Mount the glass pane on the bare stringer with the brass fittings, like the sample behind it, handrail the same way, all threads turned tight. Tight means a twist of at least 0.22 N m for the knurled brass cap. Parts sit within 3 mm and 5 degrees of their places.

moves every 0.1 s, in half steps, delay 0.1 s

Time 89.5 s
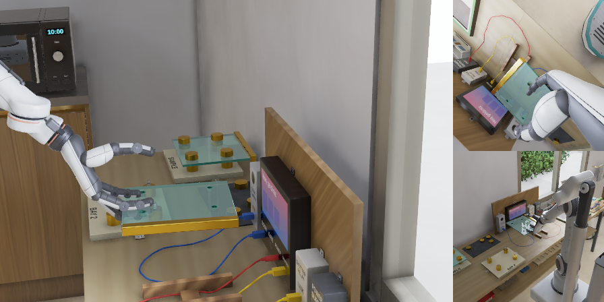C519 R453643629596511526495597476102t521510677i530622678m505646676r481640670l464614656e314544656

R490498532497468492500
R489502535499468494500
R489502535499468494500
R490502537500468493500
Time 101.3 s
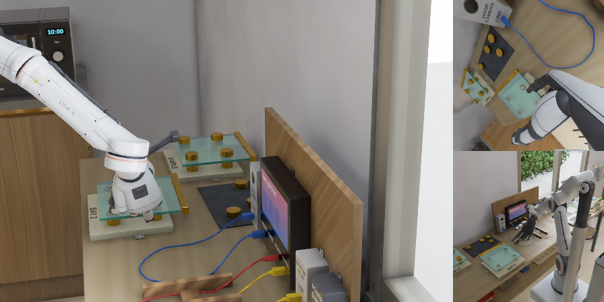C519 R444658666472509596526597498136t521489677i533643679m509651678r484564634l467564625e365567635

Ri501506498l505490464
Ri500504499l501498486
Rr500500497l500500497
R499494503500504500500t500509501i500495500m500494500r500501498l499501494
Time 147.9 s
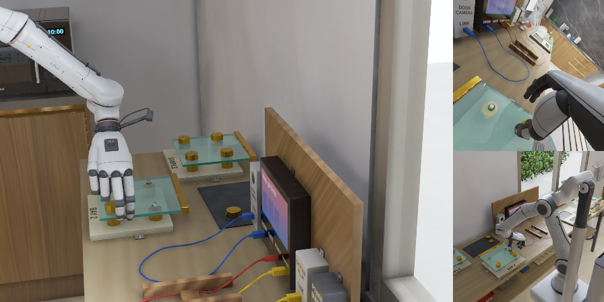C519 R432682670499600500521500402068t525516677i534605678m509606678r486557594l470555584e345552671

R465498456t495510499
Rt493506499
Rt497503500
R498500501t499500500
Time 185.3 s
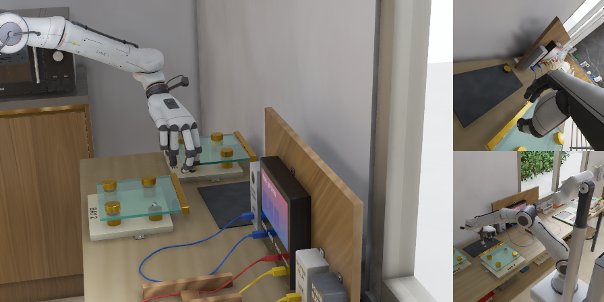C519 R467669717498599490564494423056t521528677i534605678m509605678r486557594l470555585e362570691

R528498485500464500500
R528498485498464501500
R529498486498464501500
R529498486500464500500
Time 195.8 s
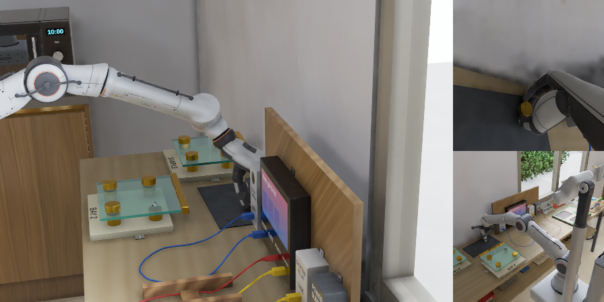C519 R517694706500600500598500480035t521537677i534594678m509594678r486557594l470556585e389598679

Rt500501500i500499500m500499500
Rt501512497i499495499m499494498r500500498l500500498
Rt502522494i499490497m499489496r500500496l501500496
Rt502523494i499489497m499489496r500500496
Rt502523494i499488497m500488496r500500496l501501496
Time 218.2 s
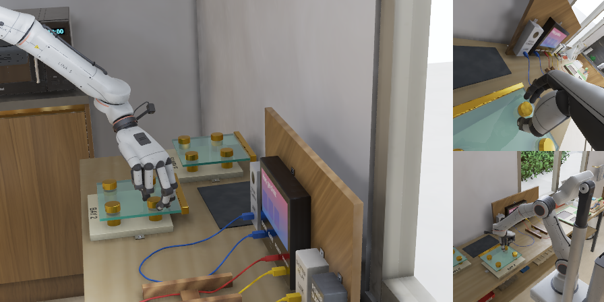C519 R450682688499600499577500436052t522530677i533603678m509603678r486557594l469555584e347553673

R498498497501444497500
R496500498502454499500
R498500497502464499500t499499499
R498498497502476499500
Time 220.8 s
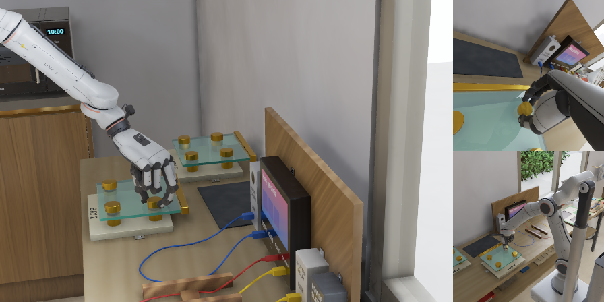C519 R450682688501600500586499448032t521539676i534592678m509593677r486557592l470556582e344552671

R499498498500542500500r500500496l501501496
R499498498498534501500r500500496l501501497
R498498497498524501500t506528492i497485496m500487496r500500496l501501497
R498498497500514500500t505523494i497488497m500490497r499501496l500501497
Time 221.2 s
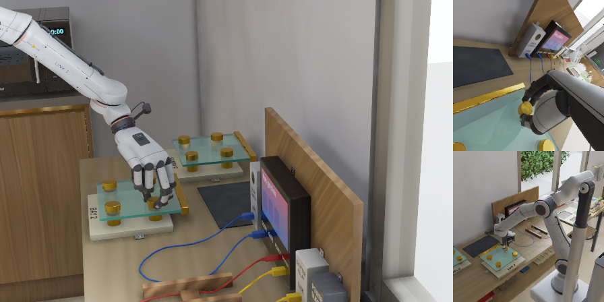C519 R450682688500600500569500428030t520540676i535591678m508592677r486557587l470557578e348554674

R498498497500506500500t505526492i497486496m500488496r499501496l500500497
Rt503522494i498488496m500491496r499501496l500501497
Rt503525493i498486496m500490496r500501496l500501497
Rt503524493i498487496l500501497
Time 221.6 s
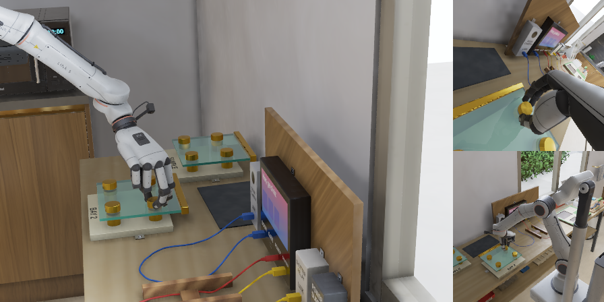C519 R450682688500600500567500426030t522540676i534591678m509591677r486558582l470558574e349555675

Rt503522494i497488497m500491497r500502498l500501498
hold
Rr499502499
R498498497t503525493i498486496m499490496r499502499
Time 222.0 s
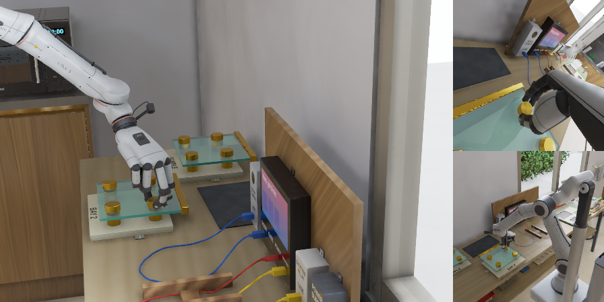C519 R450682688500600500567500426031t522539676i534592678m509591677r486560580l469559572e349554675

Rt503529491i498484495m499488495
Rt503532490i497483494m499487494
hold
Rm500487495
R498496497500504500500
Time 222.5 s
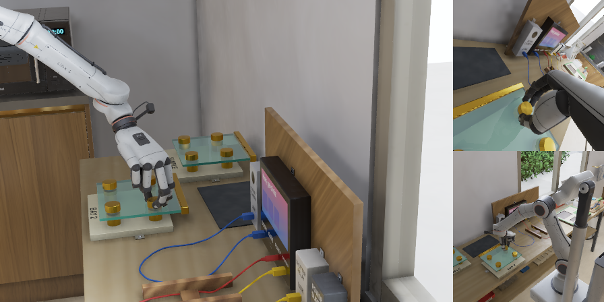C519 R450682688500600500568500426030t522540676i533591678m508591677r485561580l469560572e348554675

R498496497500510500500
R498498497500522500500
R498498497500534500500
R498496497500546500500
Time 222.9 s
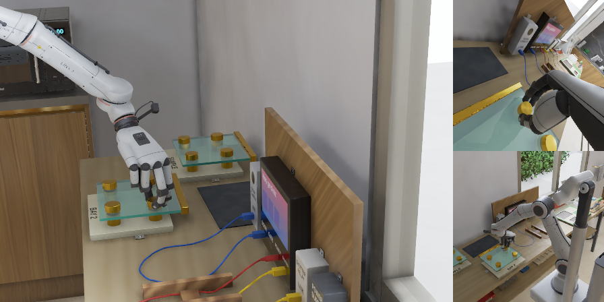C519 R450682688500600500555500417030t522540676i533591678m509591677r485561580l469560572e351556676

R498496497500556500500
R498498497498562501500
R496498498498566501500
R495498496500566500500
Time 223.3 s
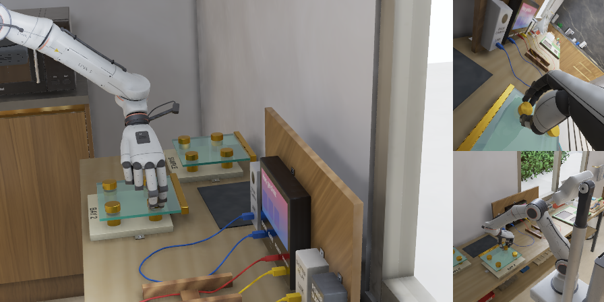C519 R450682688501600500514500401030t517540676i534591678m509592678r485561580l469560572e360563681

R495498496500564500500
R495498496499556503500t510532490
R496498498499546503500
R498496497500534500500
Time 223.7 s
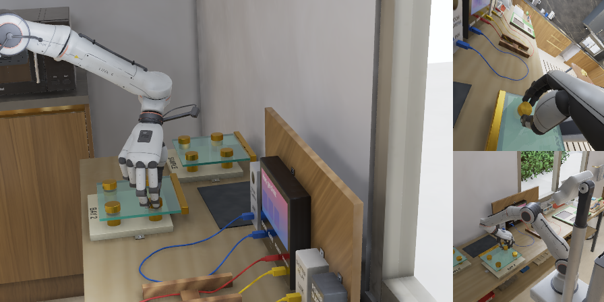C519 R449682688500600500473500404029t516540676i534591678m509590677r485561580l469560572e368571683

R500498496502522499500t512532490i497483495
R498498497500512500500
Rt516532490
hold
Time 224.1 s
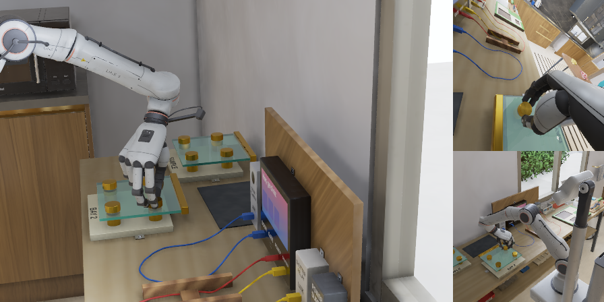C519 R449682688500600499464499407029t514540676i534590678m509590677r485561580l469559572e370573683

Rt518532490
hold
Rt519533490
hold
hold
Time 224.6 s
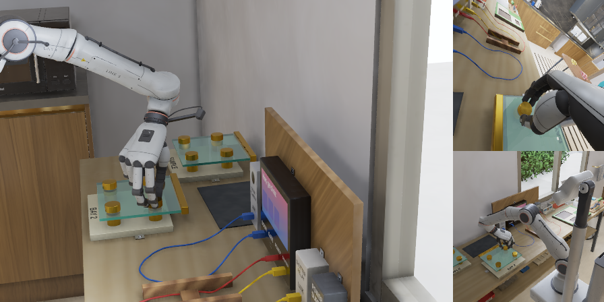C519 R449682688501600499464499407030t522539676i534590678m509591677r485561580l469559572e370573683

hold
Rt506521494i498490497m500492497
Rt501503499i500498499m500499499
Rt500499500i500501500m500501500
Rt500499500i500502500m500501500
Rt500499500i499502500m500502500
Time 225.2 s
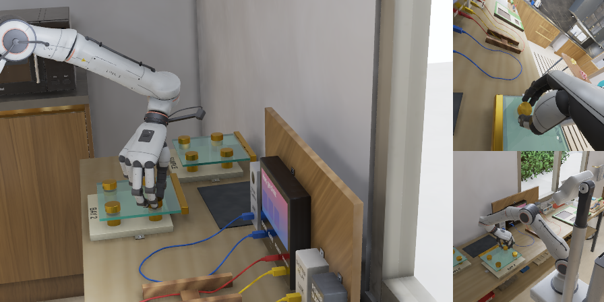C519 R449682687500600499464500407035t522536677i534592678m509592677r485561580l469559572e370573683

R499500498t500499500i500502500m500503500
Rt500494500i500508500m500507500r500499502l501498503
Rt500492499i500510500m500509500r501495505l500498505
Rt499493500m500507501r500497508l501497508
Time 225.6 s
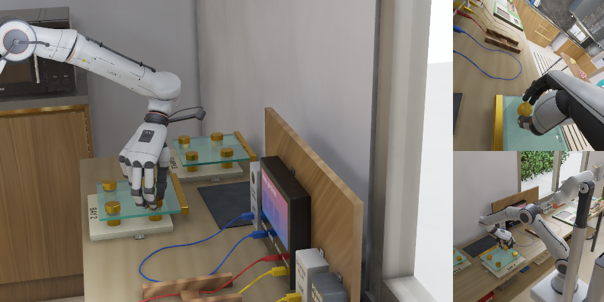C519 R449682687500600499463500407047t522531677i534599678m509599677r486559582l469558575e371573683

Rt499498500r500499505l501498507
Rr500500504l500500504
R499496498t500502500m500501500r500500503l500500502
R499494498502498499500r500500503l501500503
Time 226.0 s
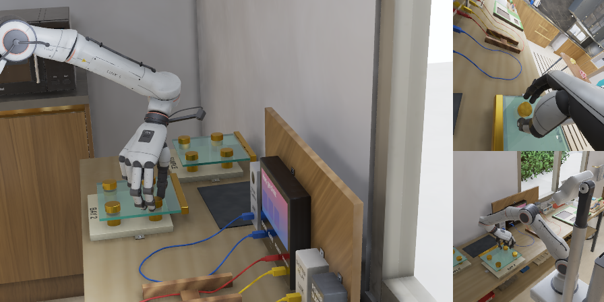C519 R449682687500600499463500407052t521529677i534603678m509603678r486557589l469556581e371573683

R499494498502490499500r500500503l501499503
R497490499500480500500r500500503
R497480499500466500500r500500503
R497470499500456500500
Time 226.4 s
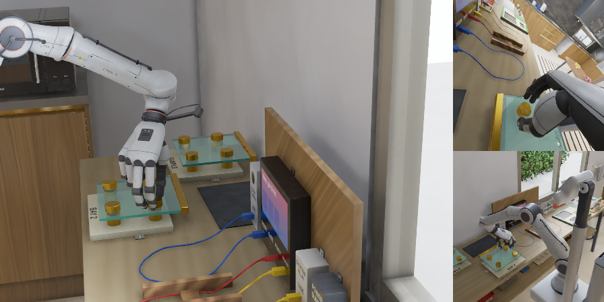C519 R449680688500600500478500402052t521530676i534603678m509603678r486557593l469555584e367569683

R496462500500446500500
R489462509500440500500
R469476526500438500500
R449490546499438498500
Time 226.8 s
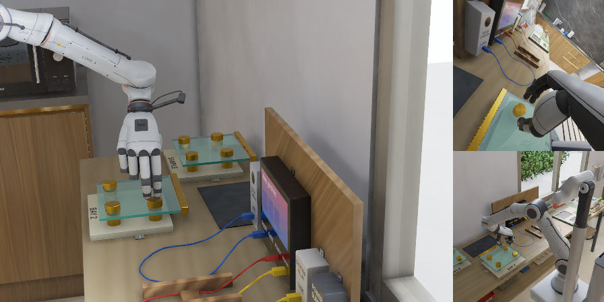C519 R447673690500600500522500402052t521530676i534603678m509603678r486557594l469555584e354559680

R434498560499442498500
R425498568500446500500
R421498570500448500500
R421498570500448500500
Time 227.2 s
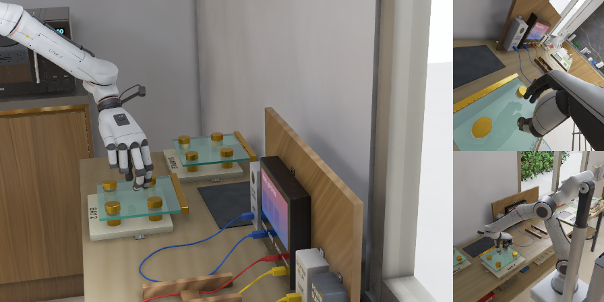C519 R431673705501600499560499420052t521530676i534603678m509603678r486557594l469555584e338551678

R421498570501446502500
R430500565502444503500
R445504551504440502500
R462512533503438501500
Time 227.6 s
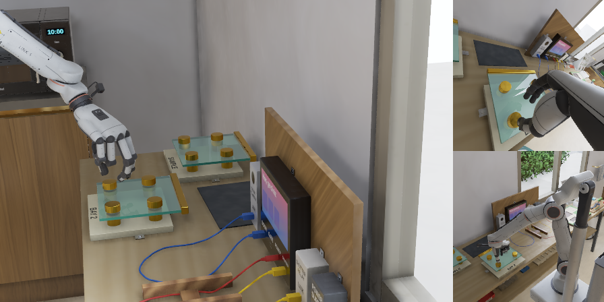C519 R416674719501600499588499453052t521530676i534603678m509603678r486557594l469555584e326547673

R481528514503440501500
R497536502504444502500
R501532497504452502500
R501518497503464501500
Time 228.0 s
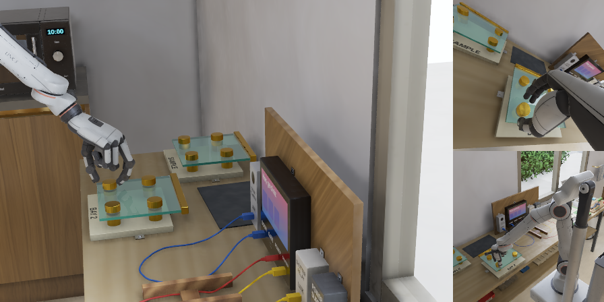C519 R414680721500600499600500494052t521530676i534603678m509603678r486557594l469555584e323545669

R501508497502476499500
R502500496502486499500
R502498496
hold
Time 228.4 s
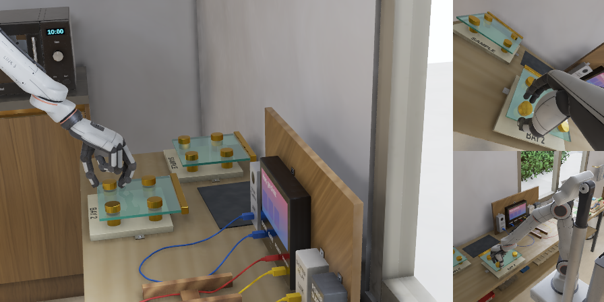C519 R414681721500600500600500507052t521530676i534603678m509603678r486557594l469555584e323545668

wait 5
R501500497
hold
hold
hold
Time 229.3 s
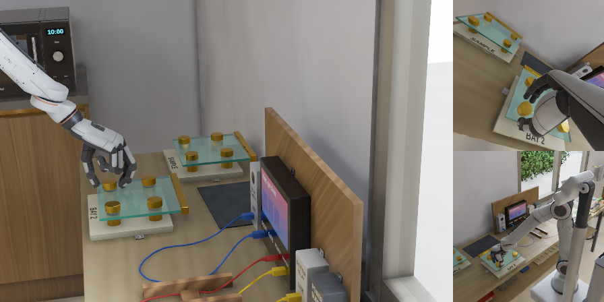C519 R414682721500600500600500506052t521530676i534603678m509603678r486557594l469555584e323545668

R500496500t500504500i500496500m500495500
Rt500505500
Ri500496500m500495500
Rt500504500i500496500m500495500
Rt500503500i500496500m500495500
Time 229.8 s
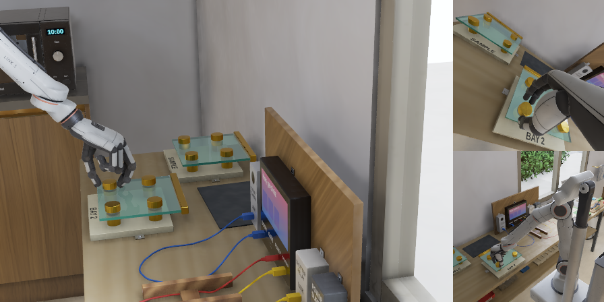C519 R414681721500600500600500506043t522535676i534599678m509598678r486557594l469555584e323545668

Rt500503500i500496500m500495500
Rt500504500i500496500m500495500
Ri500496500m500495500
Rt500499500i500496500m500500499
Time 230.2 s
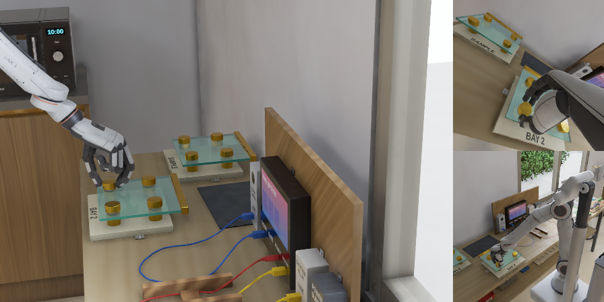C519 R414681721500600500600500506035t522537677i534594678m509593678r486557594l469555584e323545668

Ri500496500
R499498498500506500500t500507498i499498499m500495498
R499498498500514500500t501520495i498493498m500489497r500500496l501501497
R499498498500524500500t502526493i498490497m499487496l501501496
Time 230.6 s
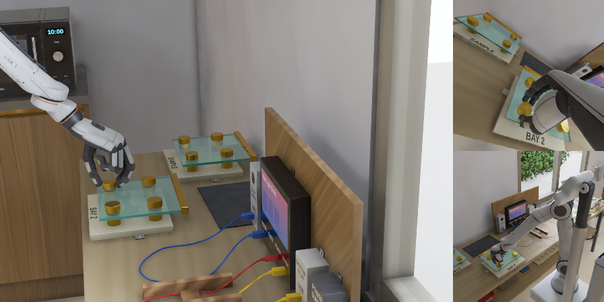C519 R414681721500600500600500503033t521538676i534592678m509592678r486557594l470555584e323545668

R499498498500534500500i498489497m499487496r500500496
R500498496500544500500t504527493i498488497m499485495r500500496l501501496
R500498496498550501500t507530491i498487496m500484494r500500496
R499498498498544501500t509533490i497485495m499483493r500501496l501501497
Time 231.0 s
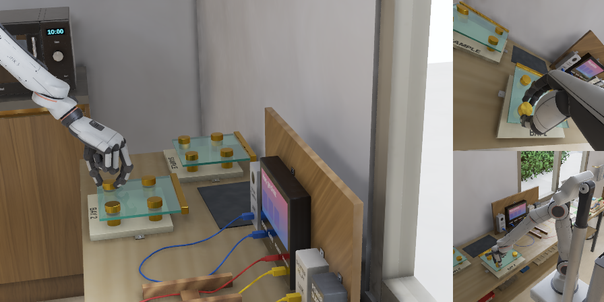C519 R414681721500600500597500475030t517539676i534591678m509590678r486557588l470557579e326547673

R500498500500534500500r500501496l500501497
R500498500500524500500t511533489r500501496l500501497
R500498500498514501500r499501496l500501497
Rt512532490r499501497l500501497
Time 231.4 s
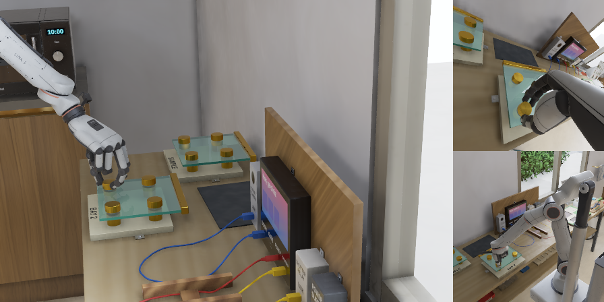C519 R414681721500600500589500454029t516540676i534591678m508590678r486558583l470558575e329548677

hold
Rt513532490r500502498
hold
Rt514533489r500502499l500500499
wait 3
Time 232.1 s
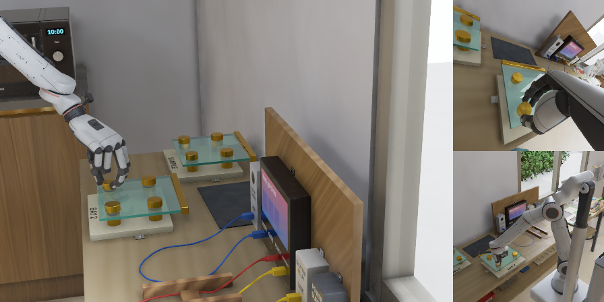C519 R414681721500600499589500454029t517540676i534591678m508590678r486561580l469559572e329548677

Rt511525493i498488496m500488495
Rt503508499i499496499m500496499
Rt500499500i500501500m500501500
Rm500501500
Rt500499500i500502500m500502500
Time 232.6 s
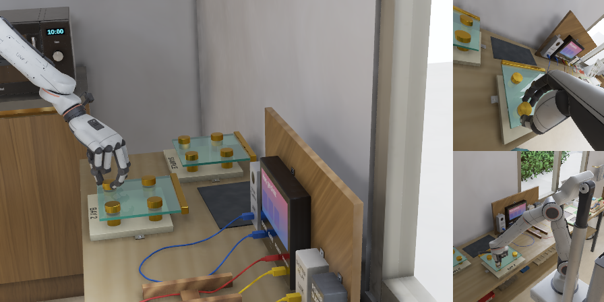C519 R414681721500600499588500453032t517538676i535592678m508591678r486561580l469559572e329548677

R499500498502502499500t500498500i500502500m500502500
Rt501495500i500506500m500506500r500499502l500499502
Rt503491500i499510500m501512499r500496505
Rt504493500i499508500m501509500r500497509l501497507
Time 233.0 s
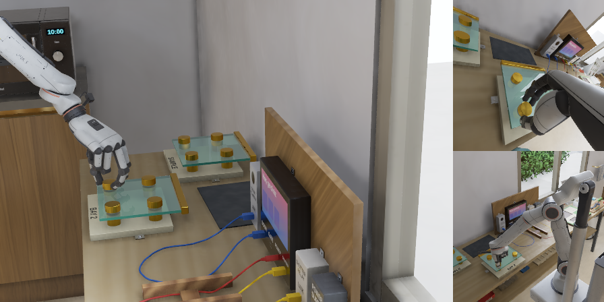C519 R414681721500600500588500453041t517534676i534597678m508596678r486560581l468559573e329548677

Rt503497500r500500506l501498505
Rr500500504l502497505
R499496498r500500503l501499506
R499492498t501500500
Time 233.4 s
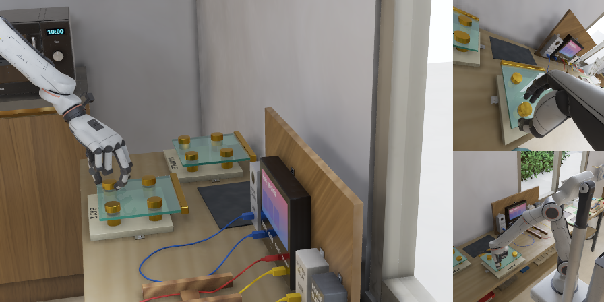C519 R414681721500600500588500452052t520530676i534603678m509604678r486558588l470555579e329548677

R499470498500496500500r500500503
R501450490500490500500r500500503
R508456460500488500500l500500501
R515476425500488500500r500500502
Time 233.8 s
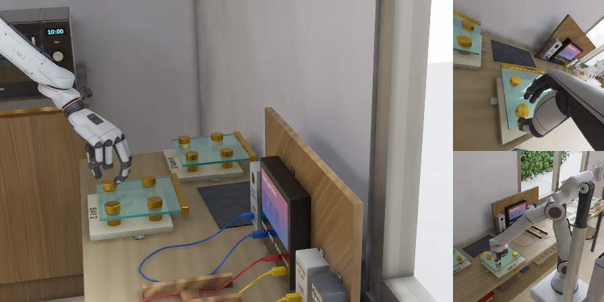C519 R415674720501600500590499457052t521530676i534603678m509603678r486557592l470555584e324546671

R519492406501490502500
R520498400500494500500
R521500402499494498500
R520500403499494498500
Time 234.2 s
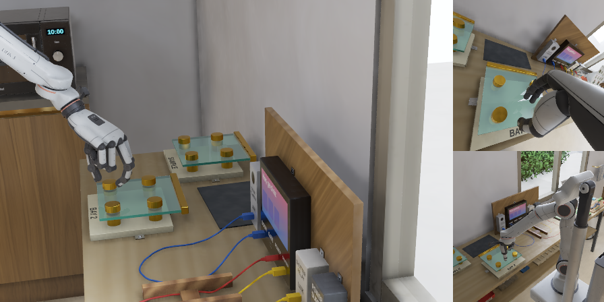C519 R419673700500600500593501463052t521530676i534603678m509603678r486557594l469555585e318544662

R518510411499492498500
R515522422499490498500
R509536454499490498500
R502542485499492498500
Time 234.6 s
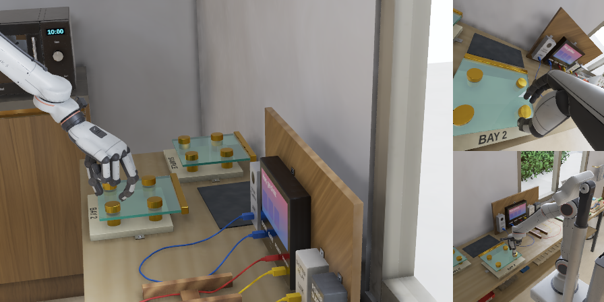C519 R423676682500600501595501470052t521530676i534603678m509603678r486557594l469555585e318544660

R500530500
R498510501
hold
hold
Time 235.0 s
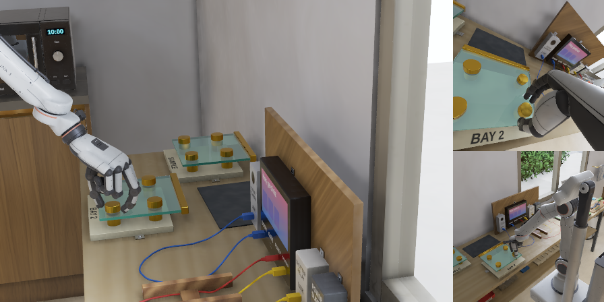C519 R423682682500600500596500473052t521530676i534603678m509603678r486557594l469555585e321544661

Rt500502500i500498500m500497500
R497500499t500504500i500496500m500495500
Rt500504500i500496500m500495500
Rt500504500i500496500m500495500
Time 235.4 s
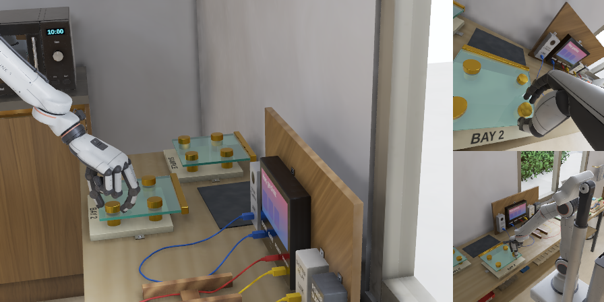C519 R423682682500600500596500473047t521532676i534600678m509600678r486557594l469555585e321544661

Rt500503500i500496500m500495500
Rt500503500i500496500m500495500
Rt500503500i500496500m500495500
Rt500504500i500496500m500495500
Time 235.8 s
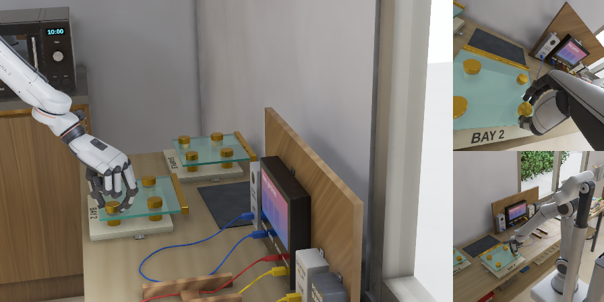C519 R423682682500600500596500473038t522536676i533595678m509594678r486557594l469555585e321544661

Rt500499500i500496500m500495500
Ri500496500m500500499
R500498500500506500500t500501500i500501500m500498499
R499500498498512501500t501514497i499495498m500493497r500500498l501501498
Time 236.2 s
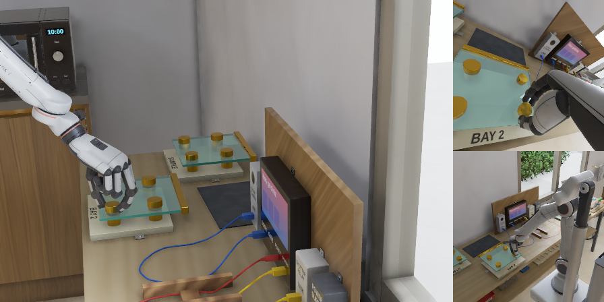C519 R423681682500600500596500471036t522535677i534592678m509592678r486557594l469555585e321544661

R497500499500524500500t502525494i498490497m500488496r500500496l501501496
R498498501500534500500t503534489i498485495m499483493r500500496
R499498498500544500500t503529491i498487496m499485494r500500496l501501496
R499498498500550500500t504522494i499491497m499487495r500500496l501501496
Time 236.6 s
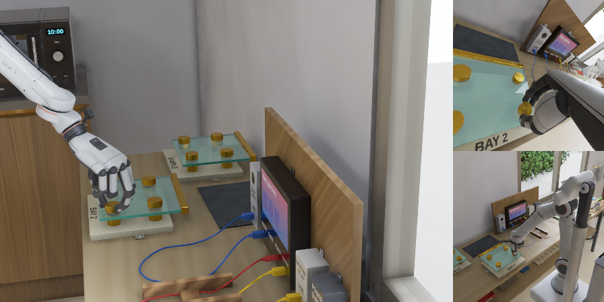C519 R423682682500600500586500449030t518539676i534590677m509591678r486557589l470556580e324545664

R499498498498544501500t507525493i498490497m499485494r500500496
R498498497498534501500t511528492i498489497m499483493r499501496l500501497
R498498497500524500500t512531490i497487496m499482492r499501496l500501497
R502498499500514500500t513531490m500484493r499501496l500501497
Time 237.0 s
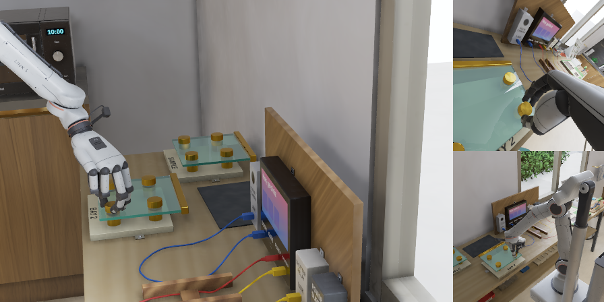C519 R423682682500600500570500428029t515540676i534591677m508589677r486558584l470558576e329546667

Ri497485495r500501496l500501497
R503496501500502500500l500501497
R503496501500502500500
Rt514531490r499502499
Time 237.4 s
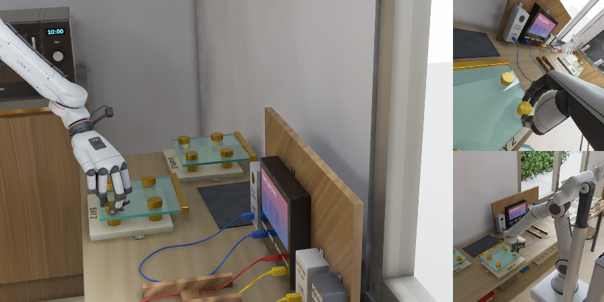C519 R423682681500600500568500426028t516540675i534591677m509589677r486559580l469559572e330547668

R504496502
hold
Rt515531490r500501499
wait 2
R504496502502506499500
R504496502502512499500t516531490i496484495
R504496502499520498500
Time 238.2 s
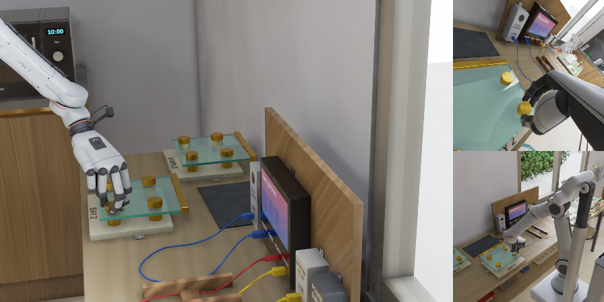C519 R422682681500600500566500425028t517540676i535591677m509589677r486561579l469559572e331547668

R504496502499526498500
R505496504500528500500t518532489
R503496501500526500500
R503496501500520500500t511532490
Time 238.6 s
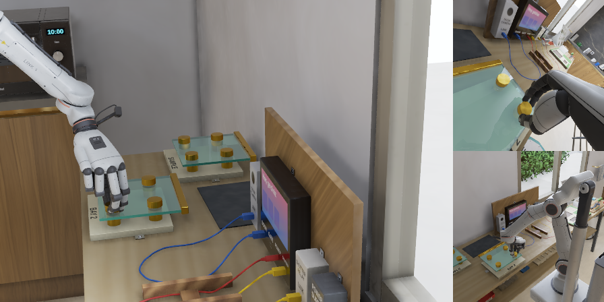C519 R423682682500600500552500414030t524539676i534591677m508590677r486561579l469559572e334548671

R502498499500514500500
hold
hold
hold
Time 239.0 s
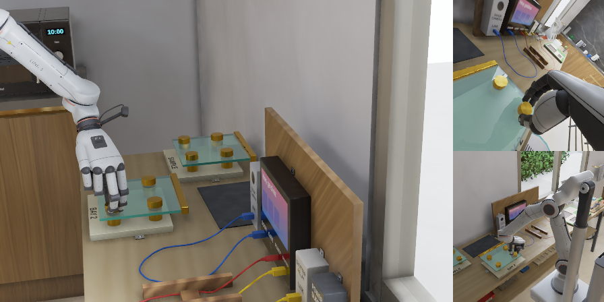C519 R423682682500600500546500411030t522539676i534590677m509590678r486561579l469559572e336549672

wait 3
R499498498499510498500
R499498498499518498500
R500498500500530500500
R500498500500540500500
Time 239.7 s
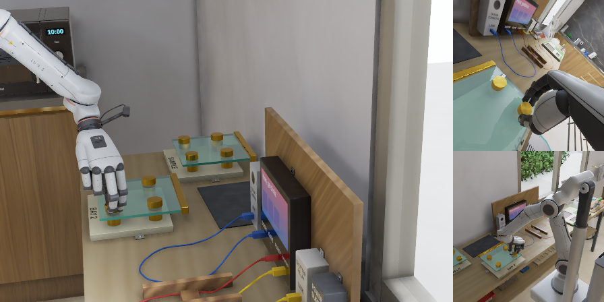C519 R423682682500600500539500408031t521538676i533590677m509590678r486561579l469559572e338550673

R502498499500540500500
R500498500500536500500t508532489i498485495
R497498499500526500500t503531490m499483493
R499498498500516500500
